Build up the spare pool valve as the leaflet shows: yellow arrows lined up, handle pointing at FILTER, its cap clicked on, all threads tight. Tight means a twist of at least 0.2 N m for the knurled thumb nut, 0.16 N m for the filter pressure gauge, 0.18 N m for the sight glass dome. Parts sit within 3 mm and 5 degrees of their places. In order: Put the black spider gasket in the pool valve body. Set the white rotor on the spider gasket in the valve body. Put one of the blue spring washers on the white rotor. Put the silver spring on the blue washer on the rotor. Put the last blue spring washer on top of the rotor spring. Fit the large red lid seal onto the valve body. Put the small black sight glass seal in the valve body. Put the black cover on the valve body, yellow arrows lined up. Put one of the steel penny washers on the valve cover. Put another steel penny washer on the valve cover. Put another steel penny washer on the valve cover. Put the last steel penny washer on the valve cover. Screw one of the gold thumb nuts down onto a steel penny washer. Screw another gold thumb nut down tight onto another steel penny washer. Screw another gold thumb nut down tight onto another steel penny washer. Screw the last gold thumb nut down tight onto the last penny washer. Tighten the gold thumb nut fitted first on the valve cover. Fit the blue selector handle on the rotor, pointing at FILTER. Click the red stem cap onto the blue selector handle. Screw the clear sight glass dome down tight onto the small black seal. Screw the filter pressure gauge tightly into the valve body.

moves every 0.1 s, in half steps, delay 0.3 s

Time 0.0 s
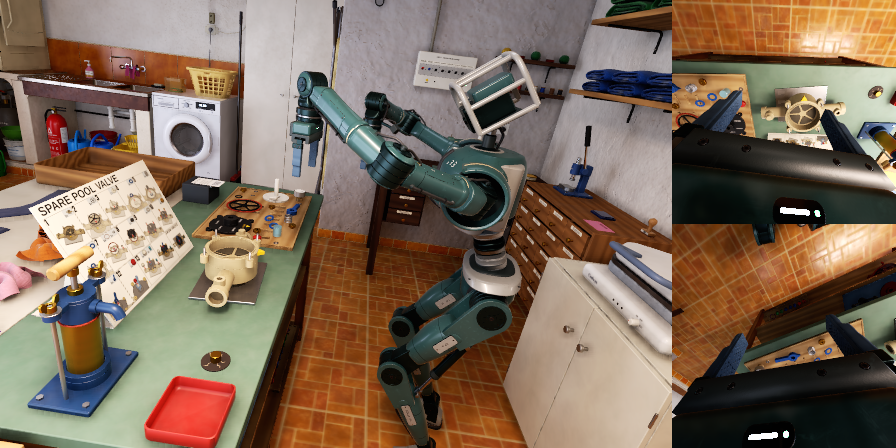C522 R539588604500600500472500404110e580556663 L490575513500600500471500404110e538553465

hold
L502500498
L504500498
L510504491e511492485
L519506483e523488473
L535510472e530496458
L548516463
L560522455
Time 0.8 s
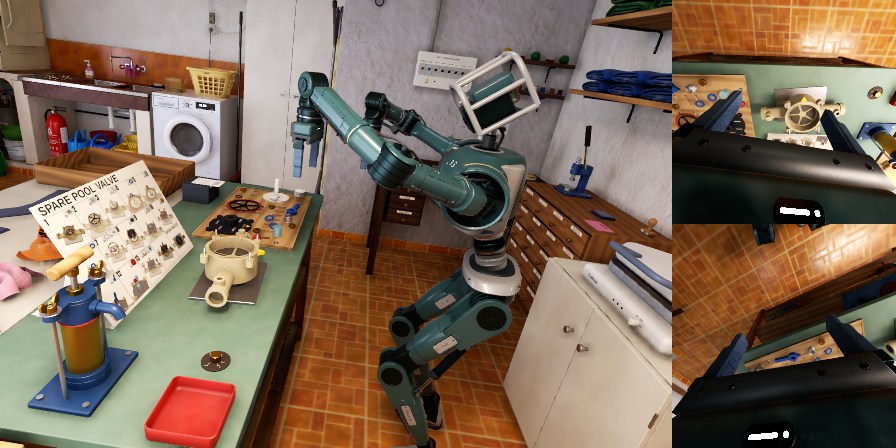C522 R539588604500600500472500404110e580556663 L491575512500600500472500404110e539553464

L565526449
L567536446
L569550444
L571568444
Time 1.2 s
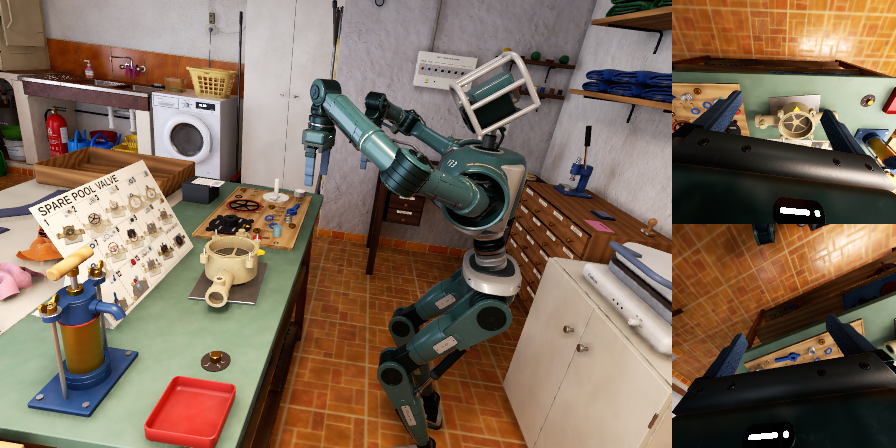C522 R539588604500600500472500404110e580556663 L500579505500600500471500404110e546555453

L571584444
L569596446
L567604446
L562602451
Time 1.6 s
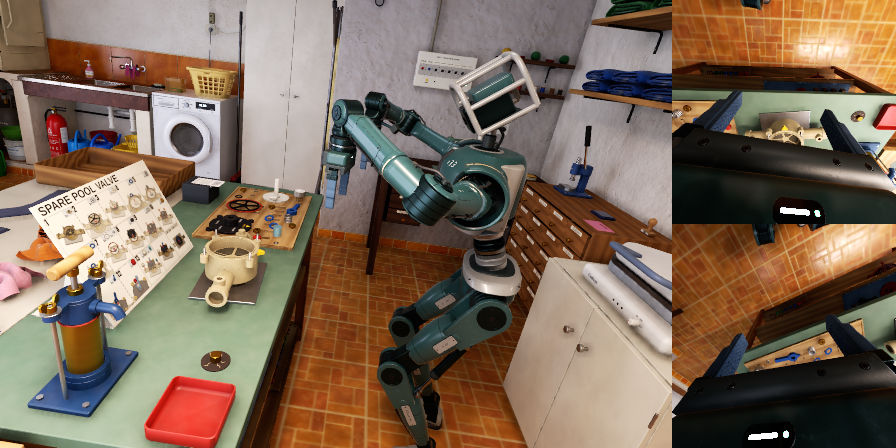C522 R539588604500600500472500404110e580556663 L514589493500600500472500404110e558564439

L556600457
L542596468
Re500498500 L529592476e556526489
L517590485
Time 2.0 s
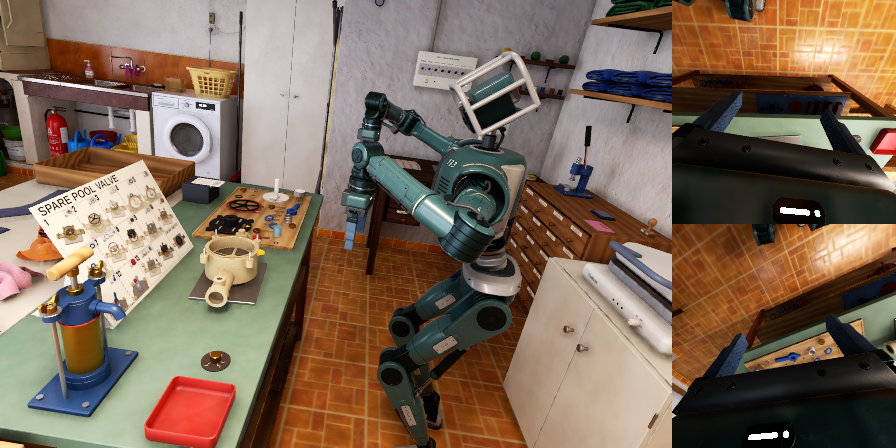C522 R539588604500600500472500404110e580556663 L528610482500600500472500404110e577576428

L508586494
L502582498
L500572500
L500560500
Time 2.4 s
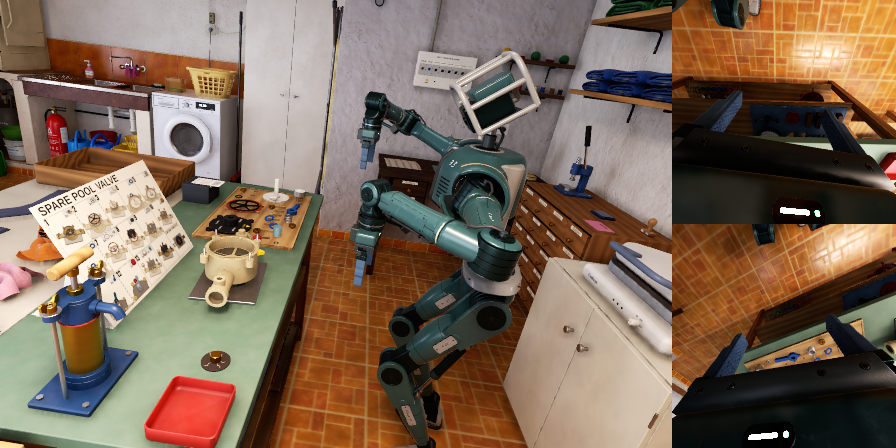C522 R539588604500600500472500404110e580556663 L535630476500600500472500404110e590582425

L500546500
L500530500
L500516500
hold
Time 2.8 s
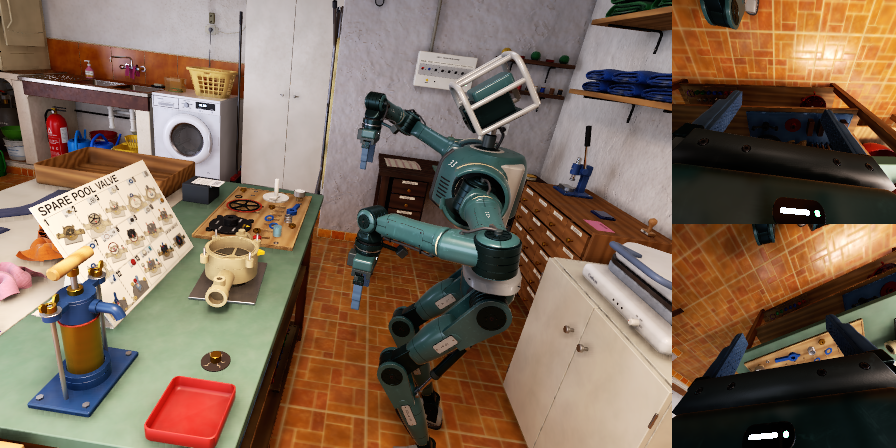C522 R539588604500600500472500404110e580556663 L535646476501600500472500404110e589581425

hold
hold
B503501504
B509505514
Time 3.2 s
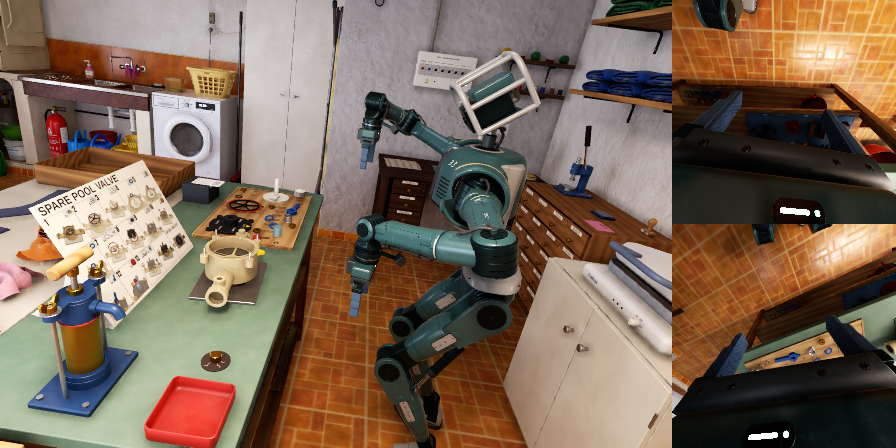C522 R539588604500600500472500404110e580556663 L535650476500600500472500404110e589581425

B518510529
B527515543
B535519555
B541522564
B545525570
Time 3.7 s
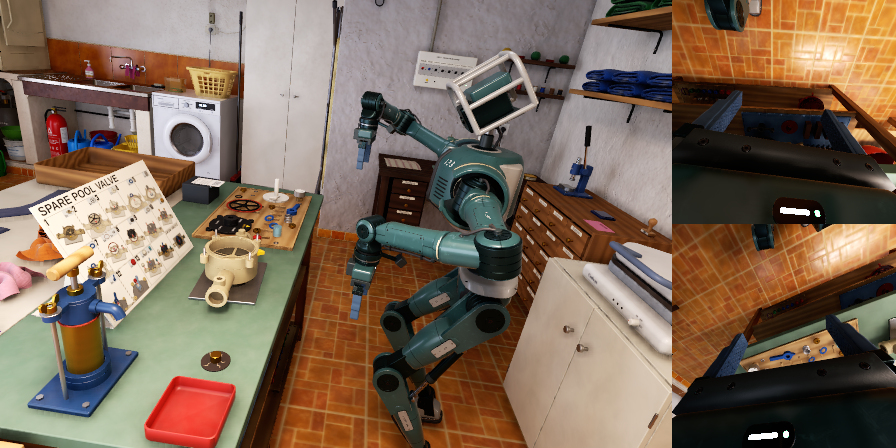C522 R534588600500600500476500403110e572556660 L535650472500600500476500403110e590581423

B548527575
B548528576
B547527575
B544525569
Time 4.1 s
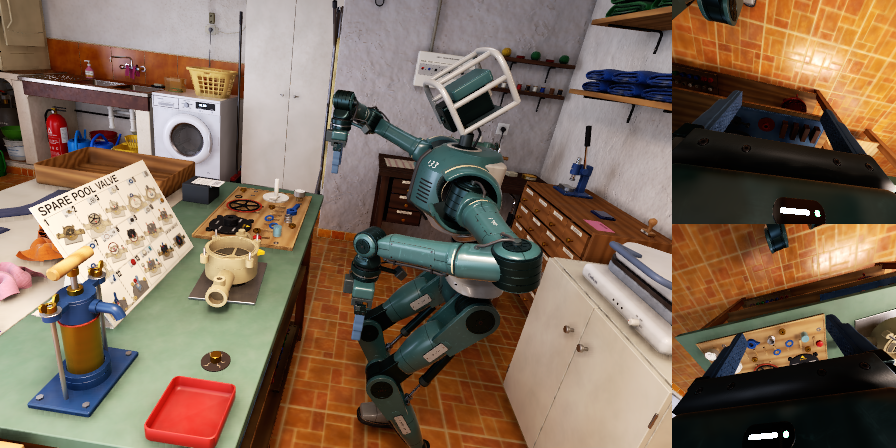C522 R508588577500600500494500400110e535556643 L533650451500600500494500400110e596581413

B538522561
B532518551
B524513539
B516508525
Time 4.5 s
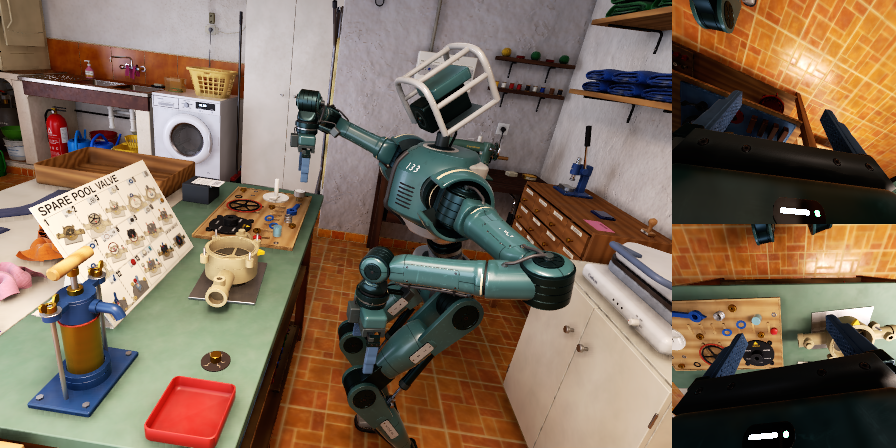C522 R484588544500600500516500401110e496556614 L535650426500600501515501401110e605581402

hold
hold
hold
L500500500
